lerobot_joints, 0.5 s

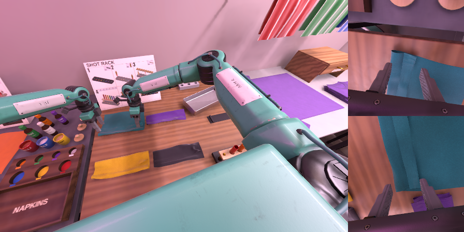R joints 92 11 -111 78 -70 69 -17, 586 29 865, -21 10 -97, 96 -19 -22, 50. L joints 96 35 -118 81 -70 74 -61, 631 240 865, -21 -3 -98, 96 -18 -20, 50. Torso joints 631. Base. Camera 128 -25 1417, 60 -22 -77, -35 -94 0
{"right_j1.pos": 91.8, "right_j2.pos": 10.5, "right_j3.pos": -111.4, "right_j4.pos": 78.5, "right_j5.pos": -69.7, "right_j6.pos": 69.5, "right_j7.pos": -17.0, "right_grip.pos": 45, "left_j1.pos": 96.1, "left_j2.pos": 34.7, "left_j3.pos": -118.4, "left_j4.pos": 80.9, "left_j5.pos": -70.5, "left_j6.pos": 74.3, "left_j7.pos": -60.9, "left_grip.pos": 46, "t1.pos": 630.9, "forward.pos": 0.0, "left.pos": 0.0, "turn_left.pos": 0.0}

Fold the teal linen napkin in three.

{"right_j1.pos": 93.4, "right_j2.pos": 10.7, "right_j3.pos": -113.1, "right_j4.pos": 81.4, "right_j5.pos": -73.7, "right_j6.pos": 66.9, "right_j7.pos": -13.5, "right_grip.pos": 45, "left_j1.pos": 97.0, "left_j2.pos": 36.7, "left_j3.pos": -119.0, "left_j4.pos": 85.0, "left_j5.pos": -74.6, "left_j6.pos": 69.9, "left_j7.pos": -58.1, "left_grip.pos": 46, "t1.pos": 631.0, "forward.pos": 0.0, "left.pos": 0.0, "turn_left.pos": 0.0}
